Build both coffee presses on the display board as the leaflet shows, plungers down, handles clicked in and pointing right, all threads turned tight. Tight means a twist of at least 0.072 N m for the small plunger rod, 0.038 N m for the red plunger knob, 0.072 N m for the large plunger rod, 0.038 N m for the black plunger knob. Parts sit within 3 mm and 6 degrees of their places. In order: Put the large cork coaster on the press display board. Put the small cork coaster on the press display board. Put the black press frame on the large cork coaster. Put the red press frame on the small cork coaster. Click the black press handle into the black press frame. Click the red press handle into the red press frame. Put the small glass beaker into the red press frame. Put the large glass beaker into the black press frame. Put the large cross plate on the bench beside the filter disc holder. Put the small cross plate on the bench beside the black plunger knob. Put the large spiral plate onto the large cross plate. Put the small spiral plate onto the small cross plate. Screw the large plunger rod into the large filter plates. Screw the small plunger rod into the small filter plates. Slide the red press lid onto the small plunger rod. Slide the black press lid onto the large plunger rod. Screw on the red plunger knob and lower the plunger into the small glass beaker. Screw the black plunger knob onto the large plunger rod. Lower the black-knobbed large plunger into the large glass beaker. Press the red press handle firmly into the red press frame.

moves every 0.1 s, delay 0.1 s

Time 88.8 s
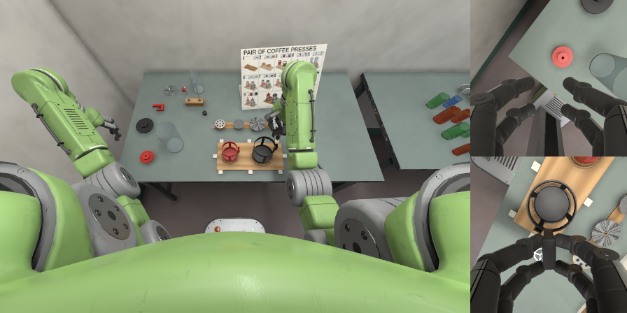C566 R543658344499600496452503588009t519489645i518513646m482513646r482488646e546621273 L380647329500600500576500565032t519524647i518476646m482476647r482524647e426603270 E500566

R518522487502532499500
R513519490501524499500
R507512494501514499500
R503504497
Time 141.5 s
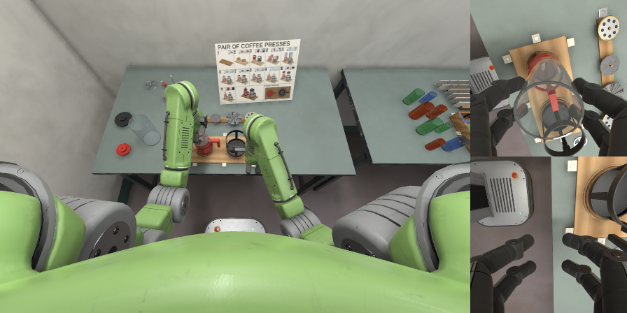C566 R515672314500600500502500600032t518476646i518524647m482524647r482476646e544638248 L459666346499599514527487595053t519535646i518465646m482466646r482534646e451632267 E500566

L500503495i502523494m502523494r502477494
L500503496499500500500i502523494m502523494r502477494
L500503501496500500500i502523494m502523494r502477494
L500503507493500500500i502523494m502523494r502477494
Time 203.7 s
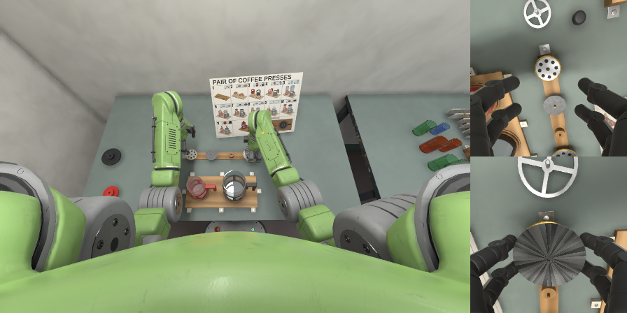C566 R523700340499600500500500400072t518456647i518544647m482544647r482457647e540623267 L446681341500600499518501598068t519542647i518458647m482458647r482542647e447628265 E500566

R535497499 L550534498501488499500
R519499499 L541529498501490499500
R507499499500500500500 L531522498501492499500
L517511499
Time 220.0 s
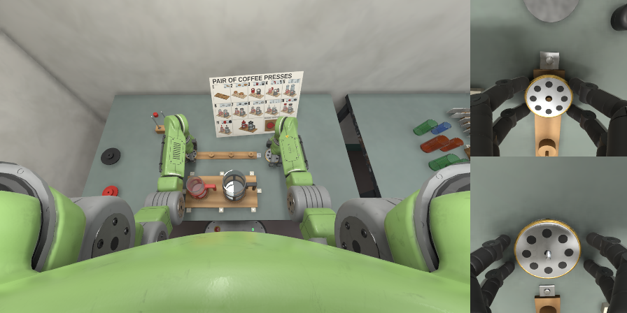C566 R546710340499600500499500400088t518448647i518552647m482552647r482448647e546627265 L443707341500600500500500600045t519530646i518470647m482470646r482530646e447636264 E500566

Li500511497
hold
R500498499
R500492499
R502483499t500506500i500498500m500498500r500503500
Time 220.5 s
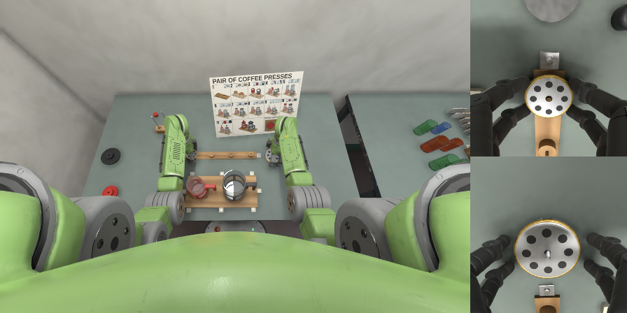C566 R546709340499600500499500400088t518448647i518552647m482552647r482448647e546627265 L443707341500600500500500600043t519530646i518471646m482471646r482530646e447637264 E500566

R510473500t500511500i500492500m500492500r500508500
R520464500t500513500i500488500m500488500r500512500
R531456501t500508500i500488500m500488500r500512500
R539450501i500488500m500488500r500512500
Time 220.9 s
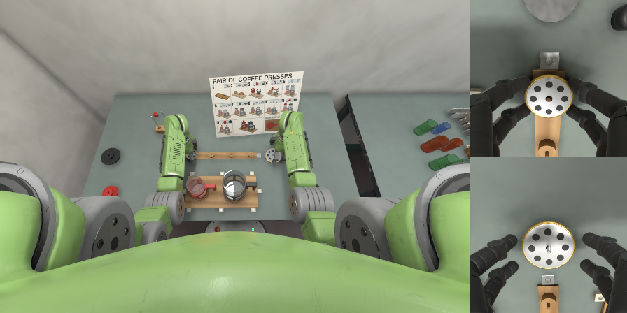C566 R550699340499600500499500400071t518458647i518546647m482546647r482455647e547624264 L443707341500600500500500600043t519530646i518471646m482471646r482530646e447636264 E500566

R543447502t500503500i500488500m500488500r500512500
R544447502t500508500i500489500m500488500r500511500e511475509 Le500501501
R544448502t500511500i500495500m500495500r500505500
R543447502t500505500i500496500m500496500r500504500
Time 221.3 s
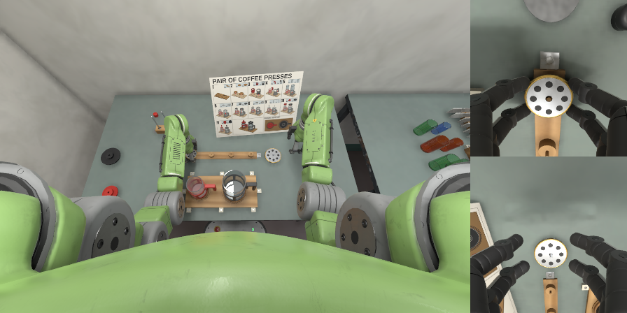C566 R566679341499600501499501400051t518465647i518531647m482531647r482469647e551616265 L443707341500600500500500600043t519530646i518471646m482471646r482530646e447637264 E500566

R543447502i500499500m500499500r500501500
R542448502500500499500t500503499i500492499m500492499r500507499e516479517
R536456501t500503500i500498500m500499500r500501500e515486516
R527466500t500504499i500495499m500495499r500505499e512488513
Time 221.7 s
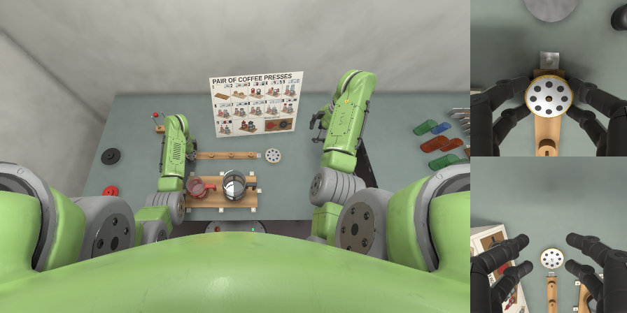C566 R584658342499600500499500400041t518471647i518527647m482527647r482473647e557607270 L443707341500600500500500600043t519530646i518471646m482471646r482530646e447637264 E500566

R515481499t500501500i500502500m500502500r500498500
R505492499 L500500499
hold
hold
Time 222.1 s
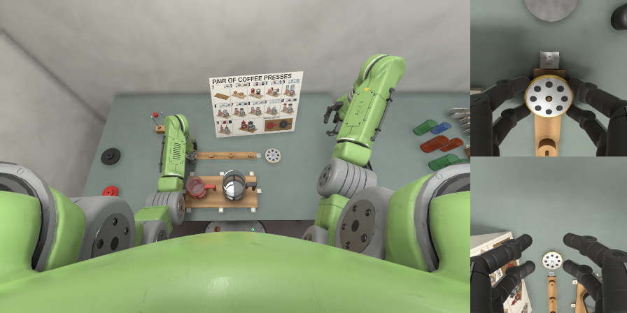C566 R591649342499600500499500400036t518474646i518526646m482526646r482474646e560603273 L443707341500600500500500600043t519530646i518471646m482471646r482530646e446637264 E500566

R499500499
hold
hold
hold
hold
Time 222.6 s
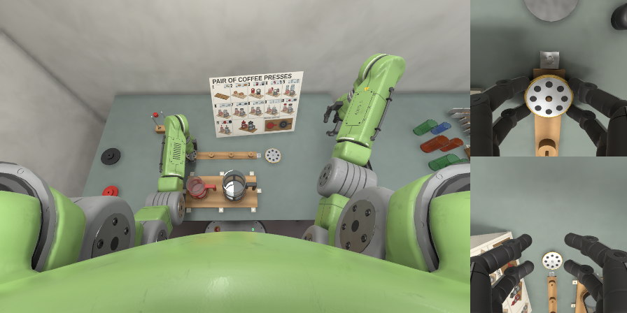C566 R591649342500600500499500400037t518473646i518527646m482527646r482473646e561603273 L443707341500600500500500600043t519530646i518471646m482471646r482530646e446637264 E500566

L499499499
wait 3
L500492499
L499484500
L493477500500496500500
L484475501499489500500t499492497i501510498m501510498r501489497
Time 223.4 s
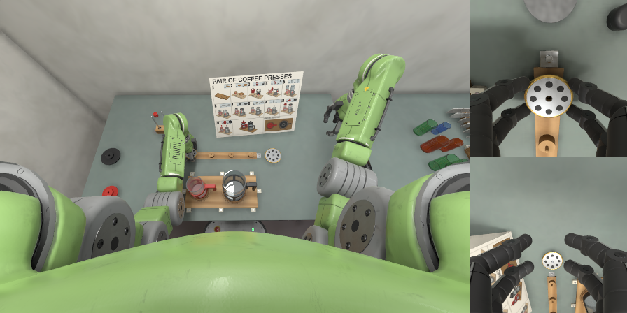C566 R591649342500600500499500400037t518473646i518527646m482527646r482473646e561603273 L443704341500600500500500600043t519530646i518471646m482471646r482530646e446637264 E500566

L468480504499478500500
L455487507500469501500
L454493507500469501500
L463496505500475500500
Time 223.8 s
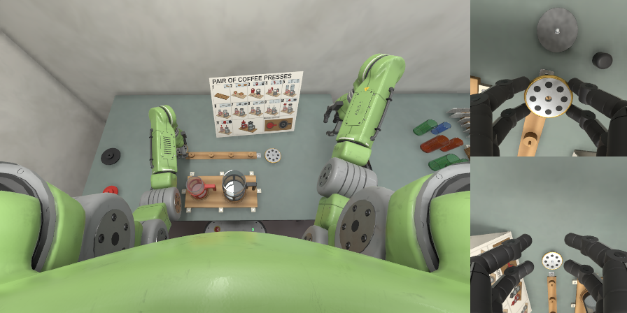C566 R591649342500600500499500400037t518473646i518527646m482527646r482473646e560603273 L431696343500600500472500596043t518530646i518470646m482470646r482529646e443635267 E500566

L479497502500486500500
L492498500500495501500
hold
hold
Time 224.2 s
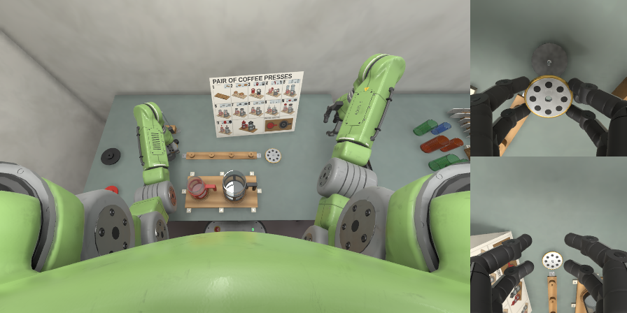C566 R591649342500600500499500400037t518473646i518527646m482527646r482473646e561603273 L421695344500600500450500587043t518530645i518470646m482470646r482529646e441634269 E500566

hold
L500500499500500500500
L496506497
L488516492
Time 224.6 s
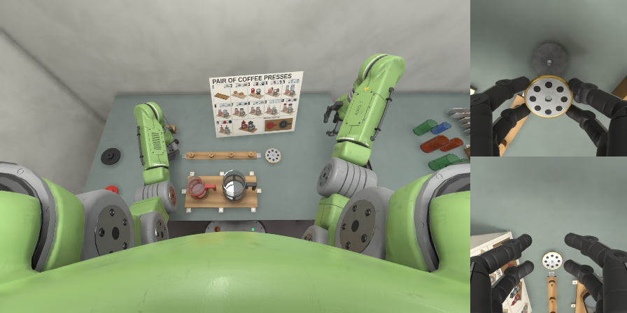C566 R591649342500600500499500400037t518473646i518527646m482527646r482473646e560603273 L421695345500600500450500587043t518530645i518470646m482470646r482529646e440634270 E500566

L483523489
L484524490501500499500
L490518493
L496509496
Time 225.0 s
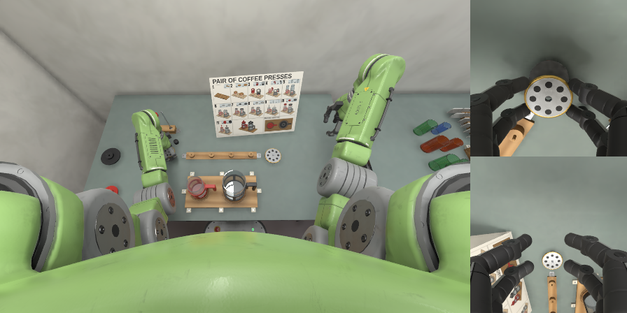C566 R591649342500600500499500400037t518473646i518527646m482527646r482473646e561603273 L416704341500600500451500587043t518530645i518470646m482470646r482529646e439635268 E500566

hold
hold
hold
hold
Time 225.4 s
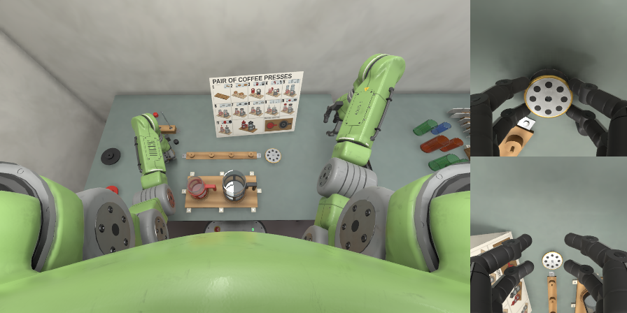C566 R591649342500600500499500400037t518473646i518527646m482527646r482473646e561603273 L415706341501600500451500587043t518530645i518470646m482470646r482529646e439636268 E500566

L499500499
L499502499500500501500
L499504499
L500506499
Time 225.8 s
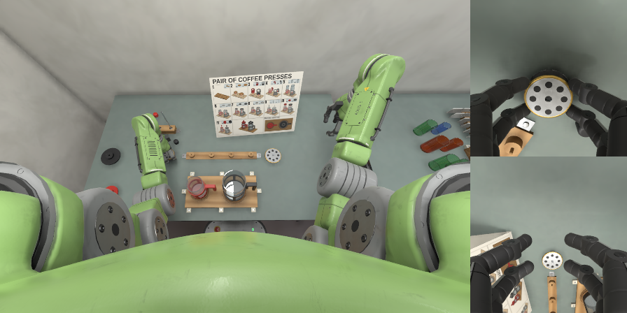C566 R591649342500600500499500400037t518473646i518527646m482527646r482473646e561603273 L414707341500600500450500587043t518530645i518470646m482470646r482529646e439636268 E500566

hold
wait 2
L500500499
hold
L500503499
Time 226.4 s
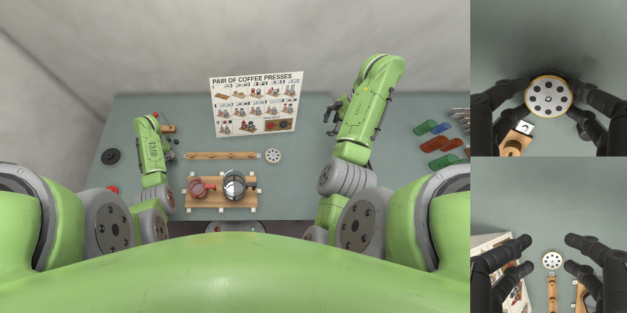C566 R591649342500600500499500400037t518473646i518527646m482527646r482473646e561603273 L414708341500600500451500587043t518530645i518470646m482470646r482529646e439636268 E500566

L500506499t500494499i500508498m500509498r500492498
L500505499t500498500i500503500m500503500r500497500
Lt500501500i500499500m500499500r500501500
Lt500501500i500499500m500499500r500501500
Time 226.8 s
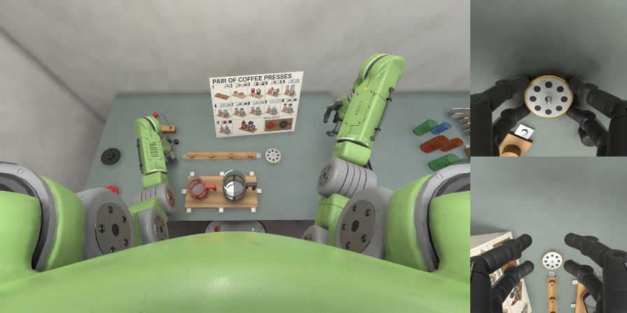C566 R591649342500600500499500400037t518473646i518527646m482527646r482473646e561603273 L415710341500600500451500587044t518530646i518470646m482470646r482530646e439636268 E500566

Lt500502500i500498500m500498500r500502500
Lt500502500i500498500m500498500r500502500
Lt500506500i500493500m500493500r500506500
Lt500507500i500492500m500491500r500507500
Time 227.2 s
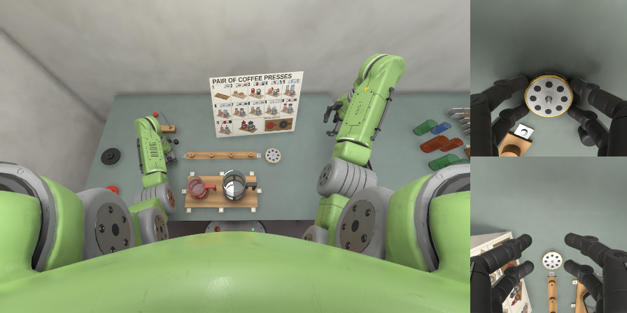C566 R591649342500600500499500400037t518473646i518527646m482527646r482473646e561603273 L414710341500600500451500587049t518533646i518468646m482468646r482532646e439636268 E500566

Lt500505500i500494500m500494500
hold
hold
hold
hold
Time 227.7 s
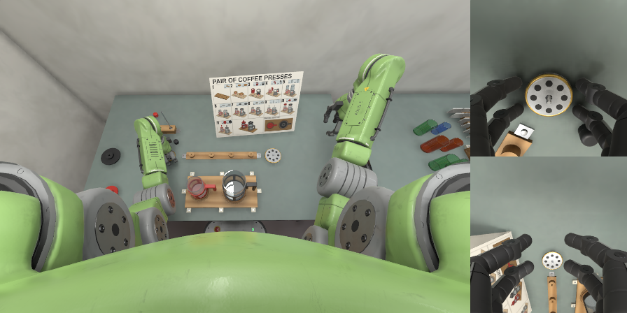C566 R591649342500600500499500400037t518473646i518527646m482527646r482473646e561603273 L415710341500600500451500587063t518539646i518461646m482461646r482539646e439636268 E500566

hold
Lt500500501
hold
L500498499
L500492499
L500484501t500497500i500503500m500503500r500497501
L500472507500504500500t500492500i500508500m500508500r500492501
L501463514500510500500t500488500i500512500m500512500r500488500
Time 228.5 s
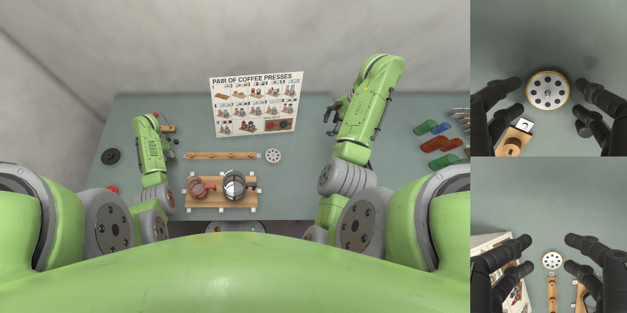C566 R591649342500600500499500400037t518473646i518527646m482527646r482473646e561603273 L415706341500600500451500587059t518537647i518462647m482462646r482538647e439636268 E500566

L501453523500515500500t500488500i500512500m500512500r500488500
L502448529499519500500t500488500i500512500m500512500r500487500
L502444532499520500500t500494500i500507500m500506500r500495500
L503445532499520500500t500495500i500505500m500505500r500495500
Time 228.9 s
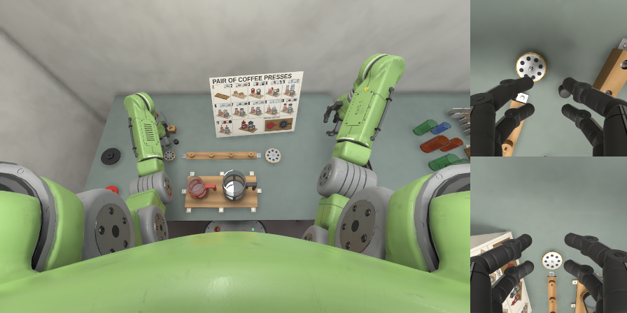C566 R591649342500600500499500400037t518473646i518527646m482527646r482473646e561603273 L415686351499600500472500596030t518522647i518476647m482476647r482523647e438631275 E500566

L503450530500519500500t500498499r500497499
L502457527500518500500t500494498i500507498m500507498r500492498
L502471526500518499500t500499500i500501500m500501500r500499500
L502483527500518499500t500497500i500505499m500504499r500496499
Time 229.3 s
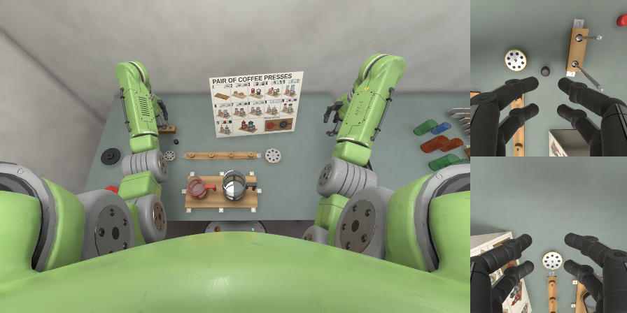C566 R591649342500600500499500400037t518473646i518527646m482527646r482473646e561603273 L416667364499600500498500600019t518517646i518482646m482482646r482518646e436620288 E500566

L502494530500519500500t500502501i500499501m500499501r500502501
L501498530500519500500
L501499519501513500500
L501499506
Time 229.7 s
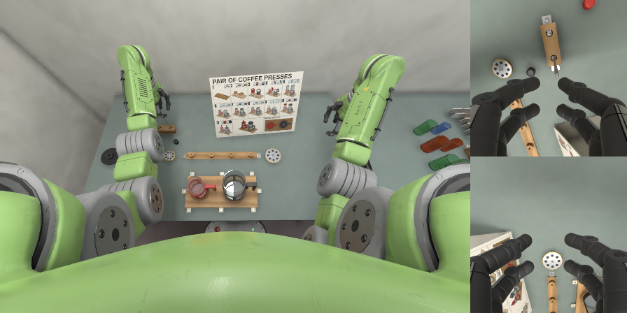C566 R591649342500600500499500400037t518473646i518527646m482527646r482473646e561603273 L417665376500600499524501597021t518518647i518482646m482481646r482519646e434611300 E500566

hold
hold
hold
hold
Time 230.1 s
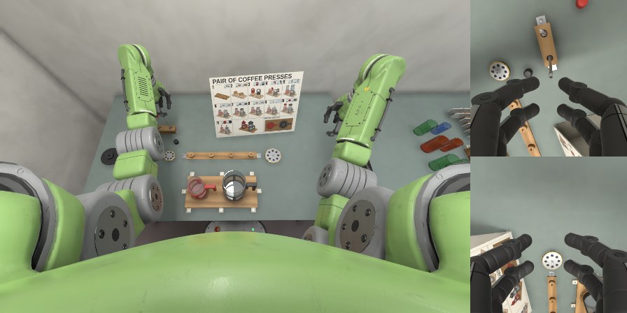C566 R591649342500600500499500400037t518473646i518527646m482527646r482473646e561603273 L417665376500600500526500597021t518518647i518481647m482481646r482519647e434610301 E500566

L499502500500509500500
L499505499500518500500
L498509498500520500500
L499513497500515500500
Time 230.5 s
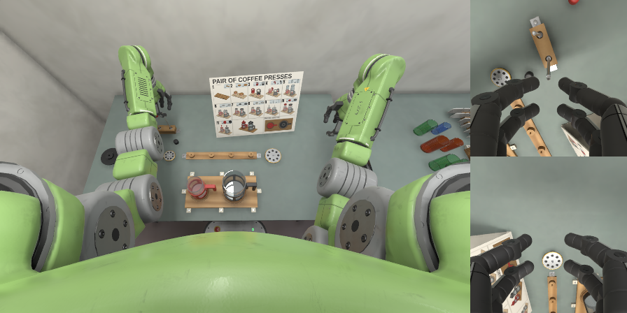C566 R591649342500600500499500400037t518473646i518527646m482527646r482473646e561603273 L417666376500600500541500591021t518518647i518481647m482481646r482519647e434610301 E500566

L499522497500508500500
L500531498500503500500
L500536499
L500536499
